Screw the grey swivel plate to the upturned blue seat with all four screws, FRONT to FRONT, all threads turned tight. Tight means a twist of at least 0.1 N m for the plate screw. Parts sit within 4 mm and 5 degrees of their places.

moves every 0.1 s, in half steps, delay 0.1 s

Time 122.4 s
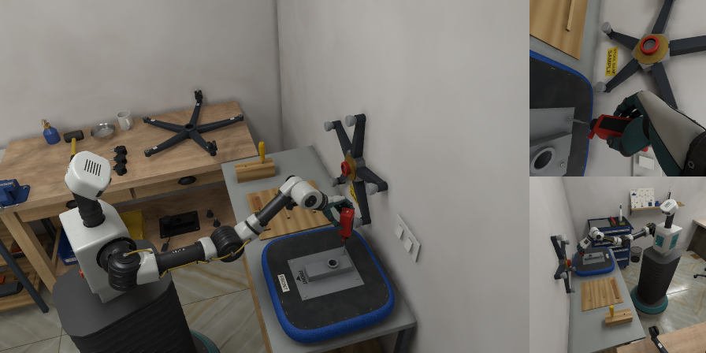C539 R550775513551581469545506589036t514520624i520571625m504571625r487571622l472570609e448766485

hold
hold
R497516499
hold
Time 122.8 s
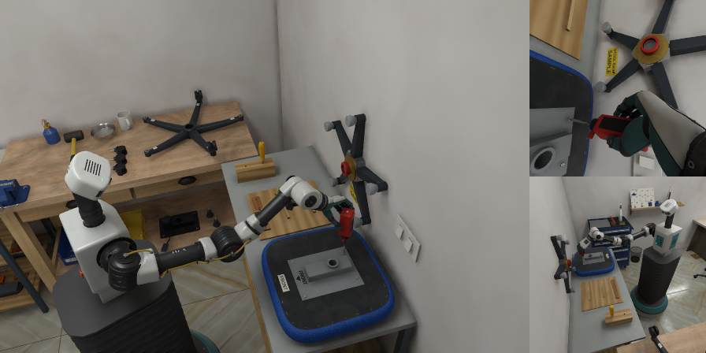C539 R550775513551581469545506589036t514520624i520571625m504571625r487571622l472570609e448766485

R496516497499502503500
hold
hold
hold
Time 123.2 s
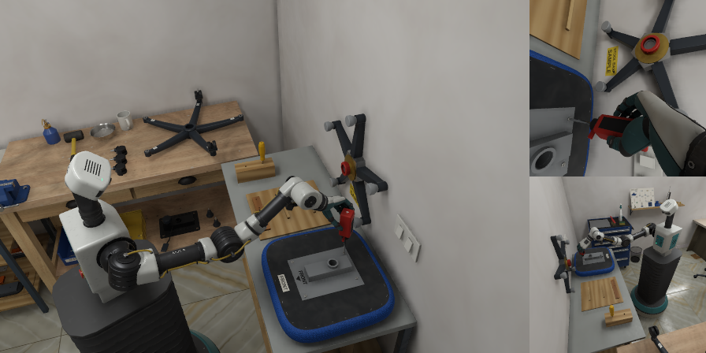C539 R550776513551581469545505589036t513520624i520571625m504571625r487571622l472571609e448766485

R497514499l501499500
Rl502498500
R497516499l502497500
Rt505537487l502496500
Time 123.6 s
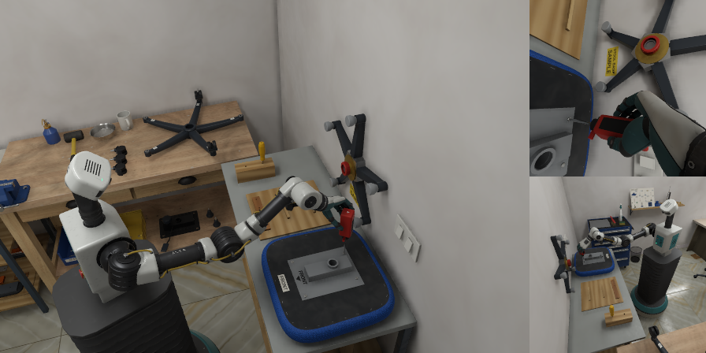C539 R550776513551581470545505589036t512520624i521570625m504571625r487571622l473571609e448766485

Ri500486496l501495499
R498494501500500500500t508539487i500487497m500492498l500494499
hold
hold
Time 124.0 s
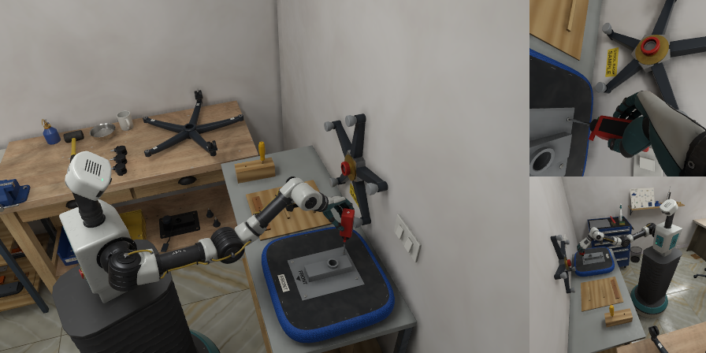C539 R550776513552580471543505590036t510517624i521568624m504570624r488570621l473570609e448767485

R496496500
hold
R496496500500502500500
R494492501500492500500
R492490497502482499500
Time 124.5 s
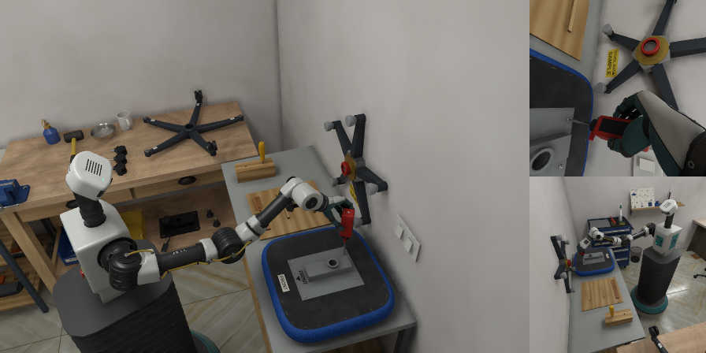C539 R550776513552581472542505591036t511517624i521568624m504570624r488570621l473570609e448767485

R492488497502478499500
R491488495502478499500
R494486496502478499500l500502500
R493486499501478497500t502538487i500485496l500503500
